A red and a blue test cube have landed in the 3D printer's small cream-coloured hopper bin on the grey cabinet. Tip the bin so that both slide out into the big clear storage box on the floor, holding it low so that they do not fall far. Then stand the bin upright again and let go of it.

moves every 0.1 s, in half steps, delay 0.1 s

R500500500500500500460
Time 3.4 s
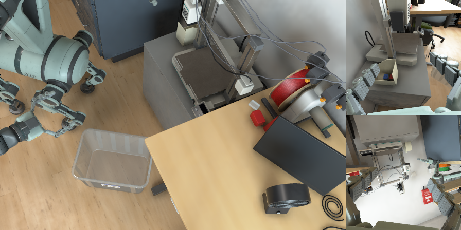C562 R424753385568525569442459571116e318772386 L515758534556536426425486436116e454710503

R505500502502500503460
R513498502506500510460
R522496506510500517500
R532494512515502523460
R539494517517504527460
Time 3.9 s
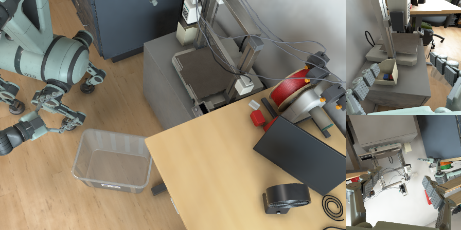C562 R428753386565528571447450568090e319769383 L515758534556536426425486436116e454710503

R543496519518506529460
R542500522520508528466
R543504524522508527500
R543508528522510527500
R543512528524514526500
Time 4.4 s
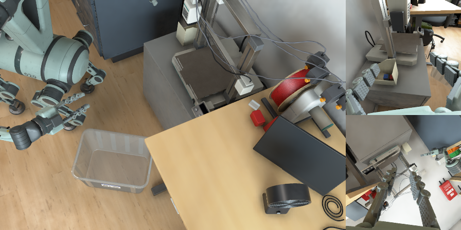C562 R440753392561531573467426559034e324759374 L515758534556536426425486436116e454710503

R542516529525516525500
R540522530524516523500
R538528531523518521500
R536532531523520521500
R534538527523520521500
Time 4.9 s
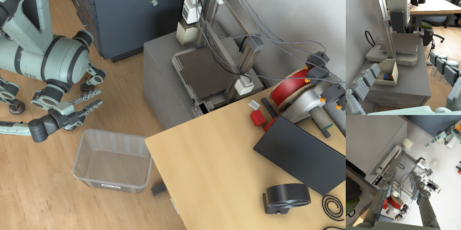C562 R452760402566528570496409540034e328754370 L515758534556536426425486436116e454710503

R531542526522522520500
R530546525521522518500
R525548525523522517500
R524550526523524517500
R521554525523524517500
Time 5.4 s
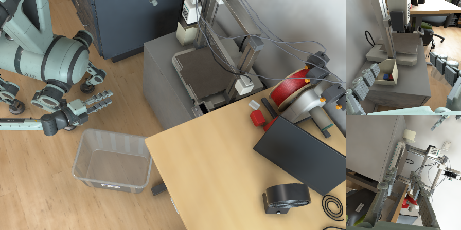C562 R459771408573526563517404520034e329755371 L515758534556536426425486436116e454710503

R519554526525524516500
R517552527525524516500
R514550529524524514500
R513548532525524511500
R512546534526524510500
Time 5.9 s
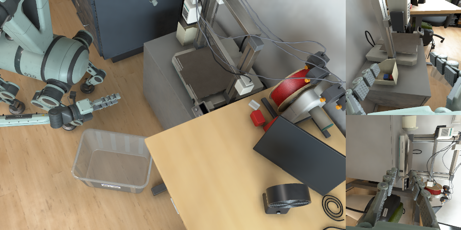C562 R464785415582524551532406492034e330758372 L515758534556536426425486436116e454710503

R511542535528524509500
R510536538529522507500
R512532542529520507500
R516528544529520507500
R519524549530520508500
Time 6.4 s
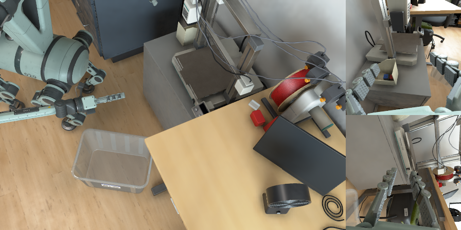C562 R467796426590518539534415460034e332766376 L515758534556536426425486436116e454710503

R525522557531518510500
R531518563531514510500
R540516571530512513500
R550512580528510517500
R555508586524506519500
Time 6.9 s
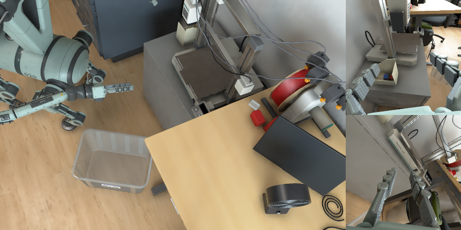C562 R477801443594517529533434432034e346775379 L515758534556536426425486436116e454710503

R558502587522502520500
R561492585521500520500
R562486582516500521500
R562478582516498521500
R564470581516498521500e610478532
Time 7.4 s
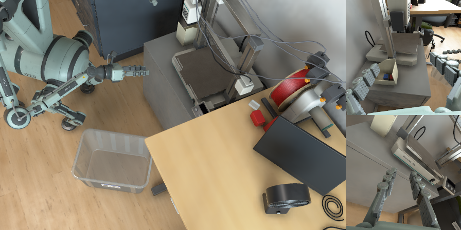C562 R493800467591528531541456420034e374779387 L515758534556536426425486436116e454710503

R564462577515498519500e606472537
R563458575515498519500e598472544
R561458576517500518500e593472551
R561456576516500516500
R559456577516498516500
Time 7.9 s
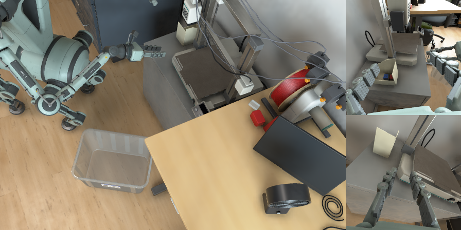C562 R511790488585538537548476415034e402773399 L515758534556536426425486436116e454710503

R561456576517498518500
R561460571516500516500
R558466566514500513500
R548476553513502511500
R537482537511502508500
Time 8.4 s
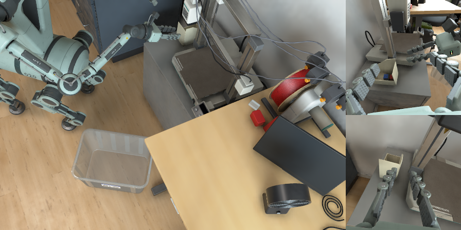C562 R527780508578545543551495414034e422764416 L515758534556536426425486436116e454710503

R525490520506500503500
R513496507503500501500
R502498499
hold
hold
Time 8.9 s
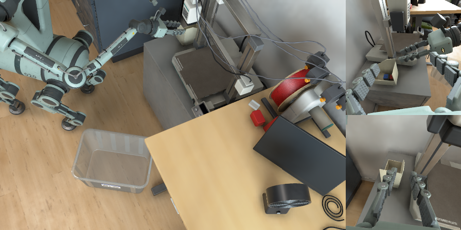C562 R531778512577546545550500413034e426761423 L515758534556536426425486436116e454710503

hold
R516508507500500500491
R529520516
R542528527
R552534531e522484559
R555536533e522480568
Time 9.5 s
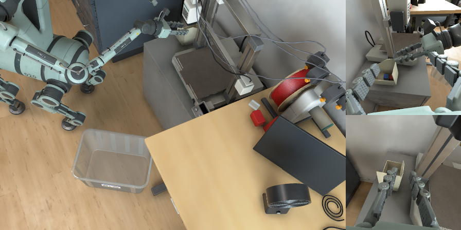C562 R537782515577546545550500414028e428760429 L515758534556536426425486436116e454710503

R554534531500500500496e521478573
R548530528e517476571
R538524522499502498495e513478564
R527516515
R519510510
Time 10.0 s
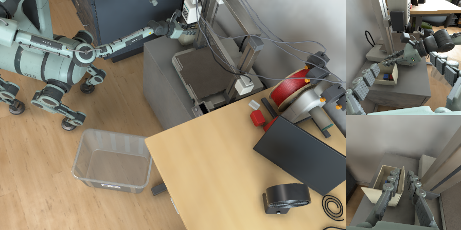C562 R551790523577546545550500414016e434754447 L515758534556536426425486436116e454710503

R512504505
hold
hold
R500502500500500500484
hold
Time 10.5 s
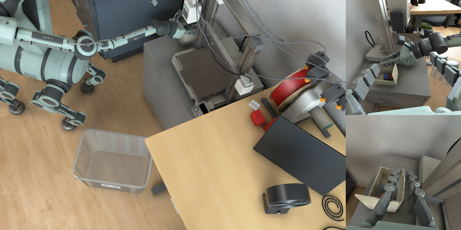C562 R553792524577545544550500413016e434752453 L515758534556536426425486436116e454710503

hold
hold
hold
hold
hold
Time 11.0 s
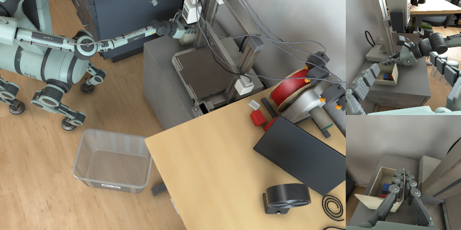C562 R553792524577545544550500413002e434752453 L515758534556536426425486436116e454710503

hold
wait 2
R489490492
R476482486
R461472476500498500500
R446468466500496500500 L500500500
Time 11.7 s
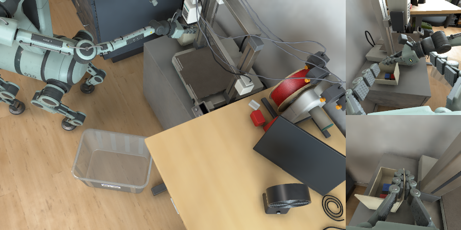C562 R551790523577546544550500413002e434754448 L515758534556536426425486436116e454710503

R431470454501492502500
R419472447500490500500
R413476443500488500500
R410480443497488499500e458502393
R409482441495490498500
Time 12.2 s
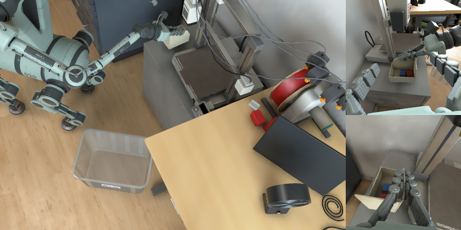C562 R531782510575546549555499417002e426760420 L515758534556536426424486436116e454710503

R408484439492490498500
R412488437489490497500
R414492433486492496500
R417500430481492495500
R419510426478492494500
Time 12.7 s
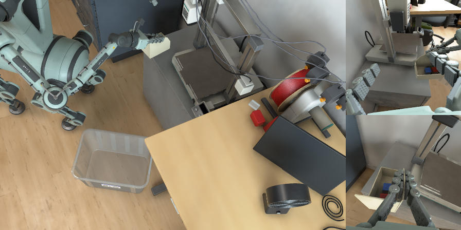C562 R507778493572548550561490422002e411759395 L515758534556536426424486436116e454710503

R425524423475492493500e435472429
R431534422474492494500e433470434
R439544420471492493500
R446556420468490493500
R451564422467490494500
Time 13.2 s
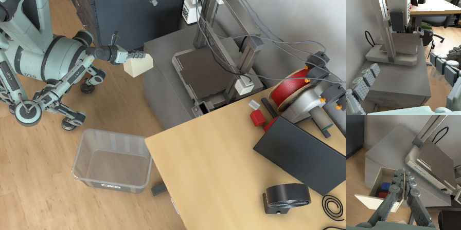C562 R487785472573554543565468431002e392753377 L515758534556536426425486436116e454710503

R456568422467490494500
R460572424467490494500
R462576425466490496500
R466578427466490496500
R470580430466488496500
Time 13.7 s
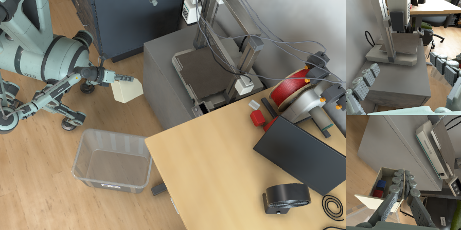C562 R475804451572561532568445452002e376750368 L515758534556536426425486436116e454710503

R471584432466488496500
R473584432468486495500
R474584434469486497500e479500496
R475586436469486499500
R479582443471486498500
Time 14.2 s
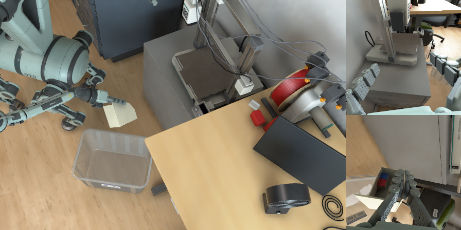C562 R467827432572566521569431480002e367751366 L515758534556536426425486436116e454710503

R481574453474486499500
R485556465479490500500
R490540474487494501500
R494520485493496499500
R500506496
